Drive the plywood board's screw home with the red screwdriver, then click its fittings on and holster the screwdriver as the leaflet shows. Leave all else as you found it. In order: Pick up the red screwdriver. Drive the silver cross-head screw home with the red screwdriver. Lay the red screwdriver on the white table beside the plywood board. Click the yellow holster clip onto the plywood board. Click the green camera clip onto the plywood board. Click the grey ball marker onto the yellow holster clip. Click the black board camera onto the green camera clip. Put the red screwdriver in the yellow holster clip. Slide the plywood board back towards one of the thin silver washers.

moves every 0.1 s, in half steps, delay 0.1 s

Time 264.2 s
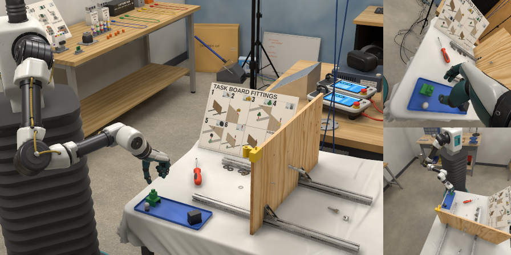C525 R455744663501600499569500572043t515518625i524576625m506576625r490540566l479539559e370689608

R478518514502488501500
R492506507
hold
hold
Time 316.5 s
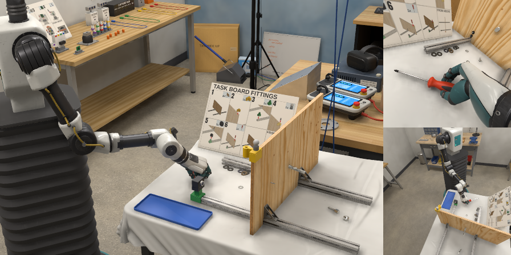C525 R494768705499594533600500501020t515530624i526562626m508566625r490540561l479540555e393706673

hold
R500492500r500501497l500500498
R500484500
R500466500
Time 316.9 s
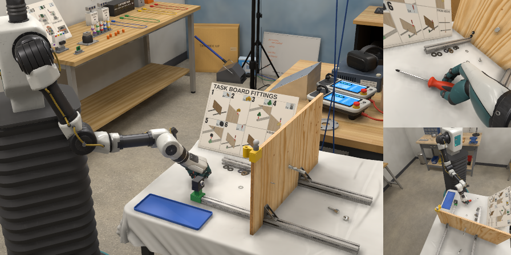C525 R494767705499594533600500501020t515530624i525563626m508566625r490540558l479540553e393706673

R497448501t507540480r499501499l500501499
R497432501
R497428501
R499436502r500501499l500501499
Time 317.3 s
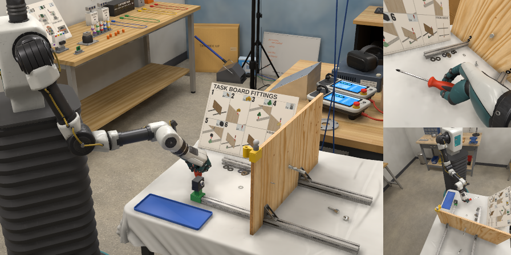C525 R494758704500594533600500501020t515530624i525563626m508566625r490541557l478541552e391707672

R499454502
R499470502
hold
hold
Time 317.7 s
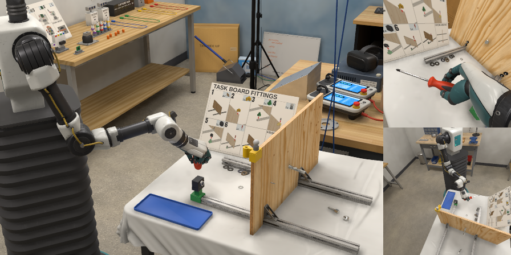C525 R494750705500594533600500501020t515530624i525563626m508566625r490542556l478542551e391707672

hold
R503486495499496497500
R508474488494494495500
R515452474486490491500
R519436465478488490500
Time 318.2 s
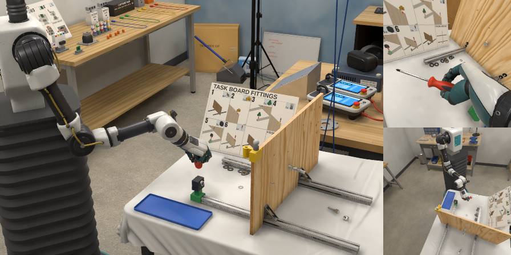C525 R495749703500595532600499503020t515530624i525563626m508566625r490542556l478542551e392707671

R524418454473484487500
R525410448471484486500
R523406442467484486500t508540479m497479490r500501500
R520408439467486486500
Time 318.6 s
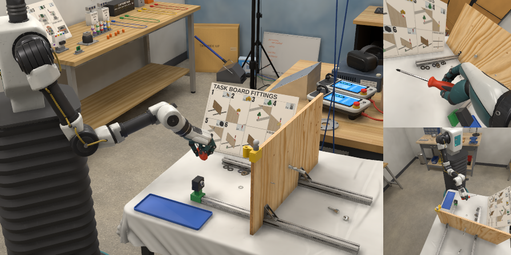C525 R499735695506598517599492513020t515530624i525563626m508566625r490542556l478542551e396705668

R518406438465486486500
R517406435466486484500
R519406436464488483500t504540480i496476490m499481491
R519410436464488483500
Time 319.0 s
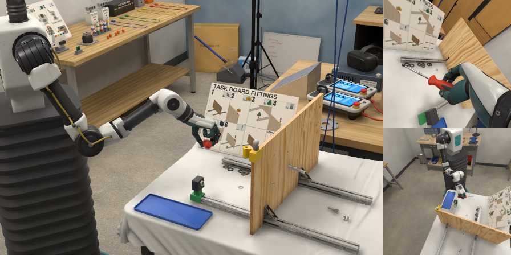C525 R504719682515599496596487524019t519530624i524564626m506564625r490543556l478542551e401703663

R519410436465490486500
R519410436465490486500
R521412437466490484500
R523412438464488483500t502540480m501483492
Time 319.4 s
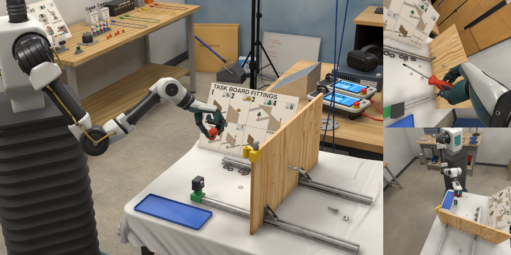C525 R509702669526593475592484534019t519529624i524564626m504564625r490543556l478542551e407700657

R526412437464488483500
R528410436464488483500
R532412438464490483500
R533410436464490483500
